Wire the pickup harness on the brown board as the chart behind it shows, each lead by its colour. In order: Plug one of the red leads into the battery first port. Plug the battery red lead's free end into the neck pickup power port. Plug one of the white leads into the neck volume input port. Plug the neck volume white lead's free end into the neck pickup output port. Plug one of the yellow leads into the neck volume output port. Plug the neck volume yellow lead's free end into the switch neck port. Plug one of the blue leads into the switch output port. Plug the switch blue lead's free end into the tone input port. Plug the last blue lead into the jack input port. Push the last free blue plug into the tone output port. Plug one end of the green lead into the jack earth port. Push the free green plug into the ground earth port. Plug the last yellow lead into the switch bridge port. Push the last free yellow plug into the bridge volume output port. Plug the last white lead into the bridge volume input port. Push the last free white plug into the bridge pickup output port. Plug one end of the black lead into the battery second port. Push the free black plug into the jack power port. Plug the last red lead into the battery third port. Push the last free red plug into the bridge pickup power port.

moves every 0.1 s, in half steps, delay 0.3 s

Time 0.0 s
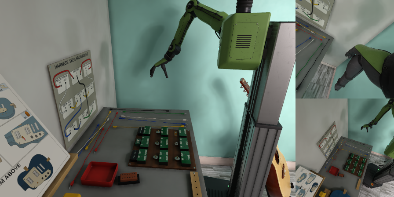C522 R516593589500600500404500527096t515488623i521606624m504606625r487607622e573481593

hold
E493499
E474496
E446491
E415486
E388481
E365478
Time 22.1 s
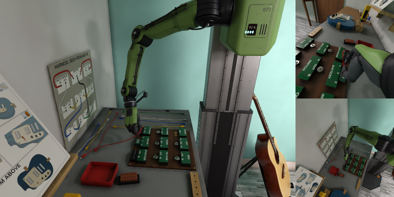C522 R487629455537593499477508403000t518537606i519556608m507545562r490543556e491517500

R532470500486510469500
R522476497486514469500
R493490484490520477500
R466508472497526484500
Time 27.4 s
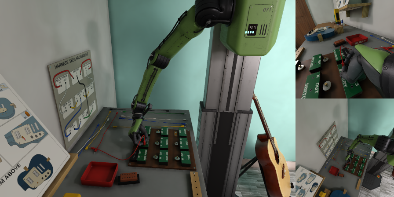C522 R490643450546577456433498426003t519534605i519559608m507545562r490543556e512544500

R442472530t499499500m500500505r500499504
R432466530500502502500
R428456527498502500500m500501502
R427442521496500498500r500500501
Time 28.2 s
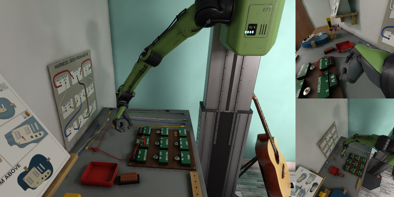C522 R466629462548575455433497425010t517529606i518565608m507544574r490540565e501540494

hold
hold
R502500500
hold
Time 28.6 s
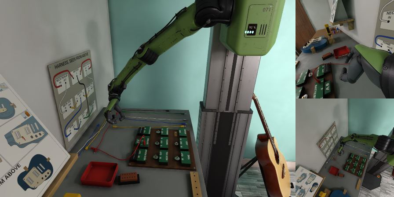C522 R458620464551573454434498425010t517529606i518565608m507544574r490540566e497537492

R502500502 B500500497
B500500490
B500500484
B500500487
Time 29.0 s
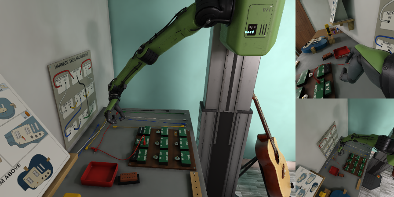C522 R459620463551573454434498425010t517529606i518565608m507544574r490540566e497537492

hold
hold
hold
hold
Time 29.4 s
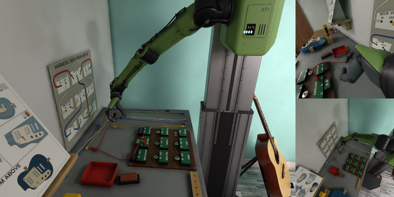C522 R459620469549573452432498427010t517529606i518565608m507544574r490540566e498537495

hold
hold
R486486481501492506500
R472472461499482512500
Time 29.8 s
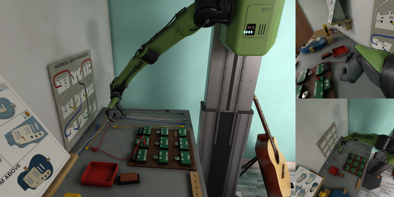C522 R459620469549573452432498427010t517529606i518565608m507544574r490540566e498537495

R462464445500478516500
R458458440502476520500
R456456438502474522500
R458456438502476522500
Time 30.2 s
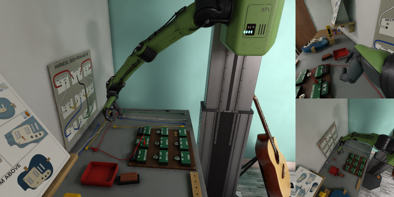C522 R455616463548576456438494421010t517529606i518565608m507544574r490540566e495534494

R462456437504476522500
R462456439504476522500
R462456439504478522500
R462458441506478521500
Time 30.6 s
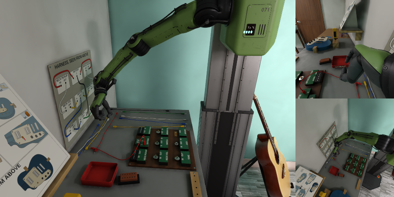C522 R445607450543584466456487411010t517529606i518565608m507544574r490540566e486525490

R464456443506478523500
R462456445506478523500
R461454452508482523500
R464454457508482521500
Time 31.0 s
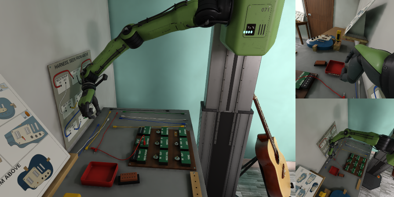C522 R436597437533592477475485404010t517529606i518565608m507544574r490540566e479515483

R467460467506486518500
R474466476505490514500
R485480487503494508500
hold
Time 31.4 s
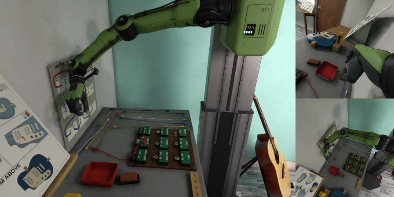C522 R426587426519597487493488401010t517529606i518565608m507544574r490540566e473503473

hold
hold
hold
hold
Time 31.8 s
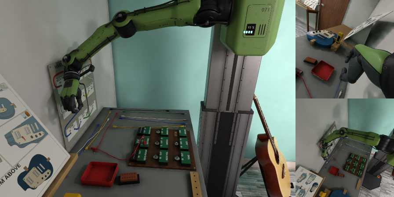C522 R424584425516598489496490401010t517529606i518565608m507544574r490540566e472501471

R500504500
R500516500e500516500
R500528500e500528500
R500538500e500536500
R500546500e500542500
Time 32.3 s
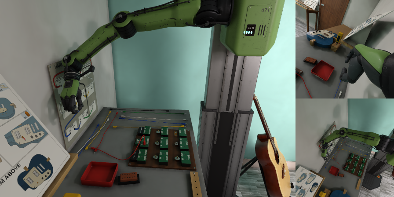C522 R424585425516598489496489401010t517529606i518565608m507544574r490540566e472502471

R500552498e500546502
R500554498e500546504
R498548500e500544502
R498546500e500544500
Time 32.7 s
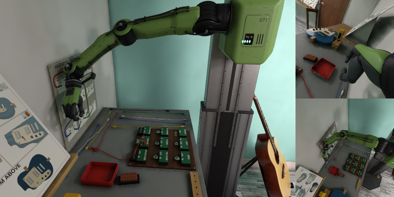C522 R424594425515598489496490401010t517529606i518565608m507544574r490540566e472510471

R498544500e500542500
R498544498e500542500
R498546498e500544500
R498544498e500542500
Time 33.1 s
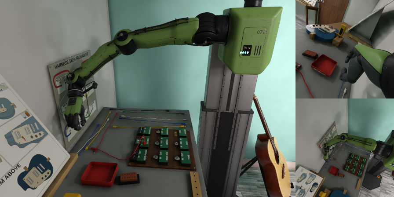C522 R424605425515598489495489401010t517529606i518565608m507544574r490540566e472520471

R498546500e500544500
R498546500e500544500
R498544500e500544500
R498546500e500544500
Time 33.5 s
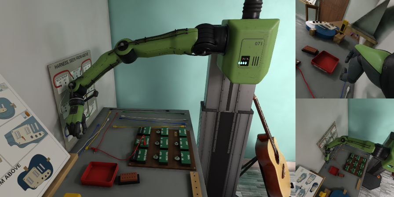C522 R424616425515598489495489401010t517529606i518565608m507544574r490540566e472533471

R500546498e500544500
R500542498e500542500
R498534500e500540496
R498524500e500530496
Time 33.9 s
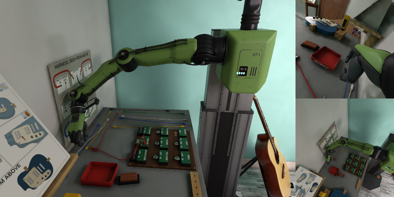C522 R424625425515598489495489401010t517529606i518565608m507544574r490540566e472540471

R500512500
hold
hold
hold
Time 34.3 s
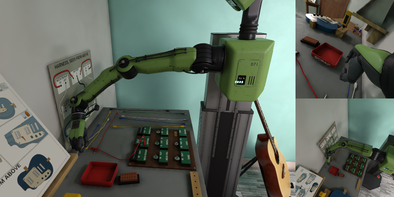C522 R424632425516598489496489401010t517529606i518565608m507544574r490540566e472549471

hold
B500500501
B500500511
B500500524
R502500496 B500500529
